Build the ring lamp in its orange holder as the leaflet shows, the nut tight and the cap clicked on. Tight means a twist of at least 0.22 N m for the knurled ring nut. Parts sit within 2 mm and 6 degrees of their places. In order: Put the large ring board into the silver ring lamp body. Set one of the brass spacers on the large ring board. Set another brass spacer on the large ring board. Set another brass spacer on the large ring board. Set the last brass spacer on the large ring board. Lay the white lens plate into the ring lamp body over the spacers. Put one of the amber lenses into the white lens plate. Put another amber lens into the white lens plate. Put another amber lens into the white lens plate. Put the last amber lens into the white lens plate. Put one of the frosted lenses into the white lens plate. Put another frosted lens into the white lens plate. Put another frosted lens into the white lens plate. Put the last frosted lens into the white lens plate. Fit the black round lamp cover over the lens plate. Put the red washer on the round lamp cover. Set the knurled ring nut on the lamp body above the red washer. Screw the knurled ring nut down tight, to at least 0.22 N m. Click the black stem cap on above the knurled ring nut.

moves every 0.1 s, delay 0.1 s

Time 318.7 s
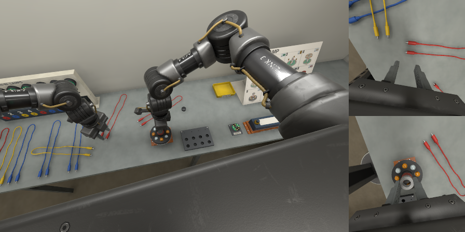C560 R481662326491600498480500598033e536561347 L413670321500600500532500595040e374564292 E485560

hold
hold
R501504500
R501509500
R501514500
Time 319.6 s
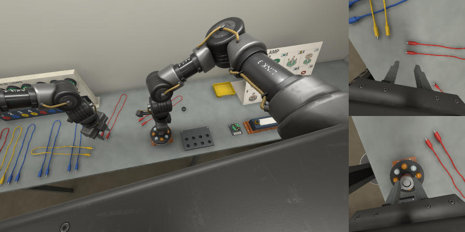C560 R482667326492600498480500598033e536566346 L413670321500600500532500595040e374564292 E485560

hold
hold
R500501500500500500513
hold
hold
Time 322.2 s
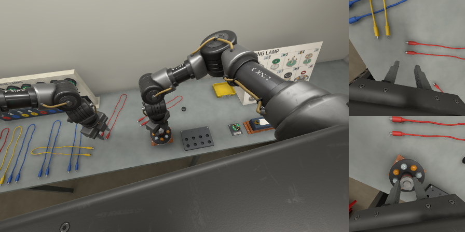C560 R482668326500600500573500569033e533573343 L413670321500600500532500595040e374564292 E485560

R500500500500560500500e501501500
R500500500500560500500e501501500
R500500500500561500500e500500500
R500500500500560500500e500500500
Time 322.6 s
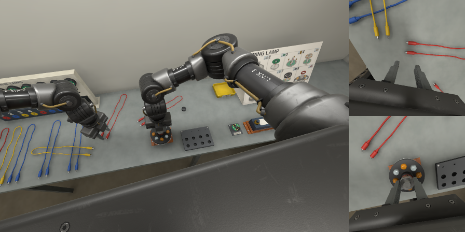C560 R482668326500600500600500496033e534573343 L413670321500600500532500595040e374564292 E485560

R500500500500560500500e498498500
R500500500500560500500
R500500500500560500500e498498500
R500500500500560500500
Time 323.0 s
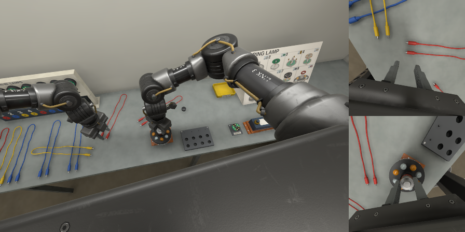C560 R482668326500600500567500426033e534574343 L413669321500600500532500595040e374564292 E485560

R499500500500560500500e499498500
R499500500500560500500e500500500
R499500500500560500500e499495501
R500500500500560500500e499500500
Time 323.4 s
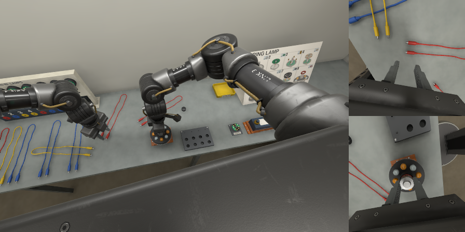C560 R482668326500600500493500400033e533573344 L413670321500600500532500595040e373564292 E485560

R500500501500560500500
R500500501500558500500e505509499
R500500501500547500500
R500500501501533500500
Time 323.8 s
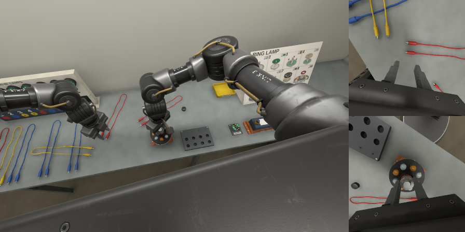C560 R482668326500600499428500431033e534575343 L413669321500600500532500595040e374564292 E485560

R500500501501517500500
hold
hold
hold
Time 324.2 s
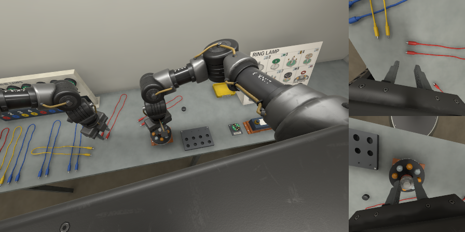C560 R482668326500600500418500442033e535577343 L413669321500600500532500595040e374564292 E485560

R499500501500497500511
R499500501500492500500
R499500500500481500500
R500500500500469500500
R501500500501455500500
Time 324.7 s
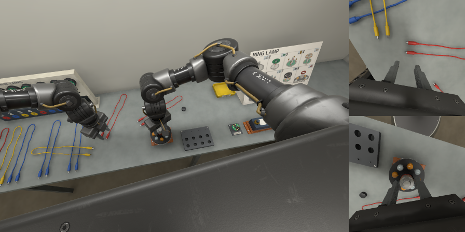C560 R482668326500600500428500430044e534576343 L413669321500600500532500595040e374564292 E485560

R501499500501445500500e493485502
R500500499500441500500
R500499500500439500500
R500500499500439500500e493485501
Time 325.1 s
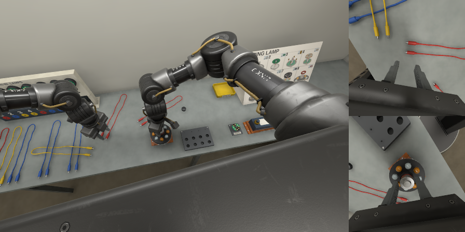C560 R482668326500600500492500400044e532570344 L413669321500600500532500595040e374564292 E485560

R500499500500439500500
R500500500500439500500
R500500500500439500500e492485500
R500500499500439500500
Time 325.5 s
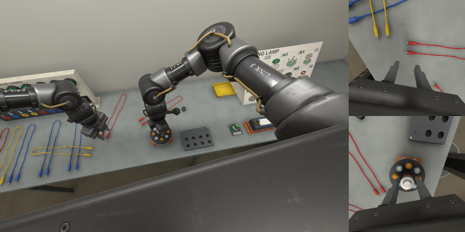C560 R482668326500600500567500426044e529565344 L413670321500600500532500595040e374564292 E485560

R500500500500439500500e487481498
R500500500500439500500e493488499
R500499500500439500500e495493499
R501499499500439500500e500500500
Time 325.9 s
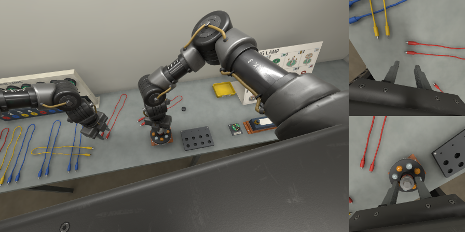C560 R482668326500600500600500498044e526560343 L413669321500600500532500595040e374564292 E485560

R501500500500439500500e500499500
R501500500500439500500e500501500
R500500500500439500500e500500500
R500500500500439500500e501503500
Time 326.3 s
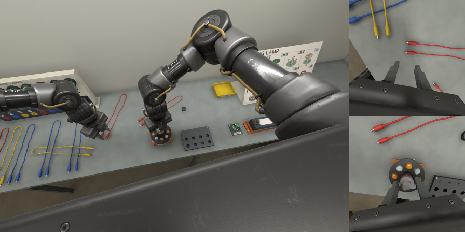C560 R482668326500600500570500571044e526559343 L413669321500600500532500595040e374564292 E485560

R500500500500438500500
R500500500500439500500e500500500
R500499500500439500500e500500500
R500500500500439500500e503502501
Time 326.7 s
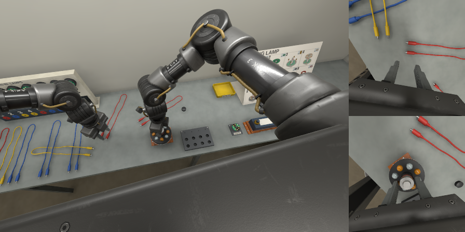C560 R482668326500600500496500600044e526560343 L413670321500600500532500595040e374564292 E485560

R500500500500439500500e500499500
R500500500500439500500e500500500
R500500500500439500500e500499500
R500500500500439500500e500500500
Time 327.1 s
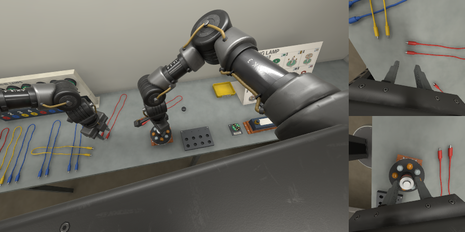C560 R482668326500600500425500566044e525560343 L413669321500600500532500595040e374564292 E485560

R500500500500441500484
R500500500500452500500
R500500500500468500500
R500499500500491500500
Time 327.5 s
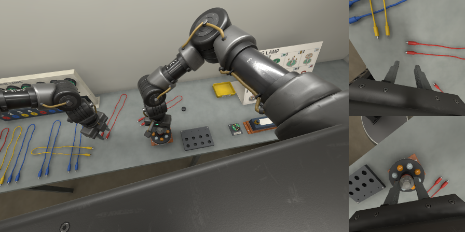C560 R482668326500600500400500501034e524557343 L413669321500600500532500595040e374564292 E485560

R500499500500512500500
R500499500500534500500
R500500500500549500500
R500500500500557500500
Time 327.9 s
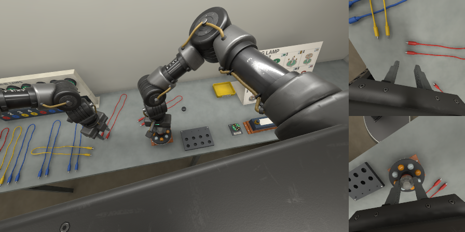C560 R482668326500600500403500522033e526560343 L413669321500600500532500595040e374564292 E485560

R500500500500559500500
R500500500500558500500
R500500500500558500500
R500500500500558500500
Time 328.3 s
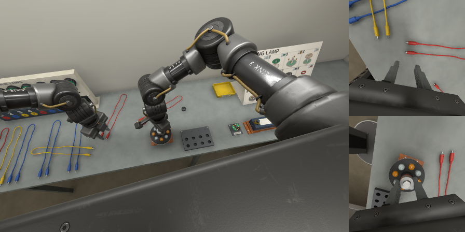C560 R482668326500600500446501584033e530566344 L413669321500600500532500595040e374564292 E485560

R500500500501559500500
R500500500501558500500
R500500501500558500500
R500500501500558500500
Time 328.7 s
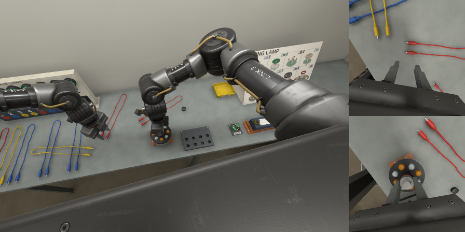C560 R482668326500600500521500598033e533572344 L413669321500600500532500595040e374564292 E485560

R499500500500559500500e502502500
R499500500501558500500
R499500500501558500500e498497500
R500500500501559500500e500499500 L500500500
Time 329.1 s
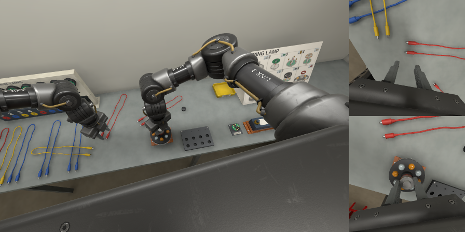C560 R482668326500600500583500555033e533574343 L413669321500600500532500595040e373564292 E485560

R500500501500559500500e499499500
R500500501500558500500e499500500
R500500501500558500500
R500500501500558500500e498498500
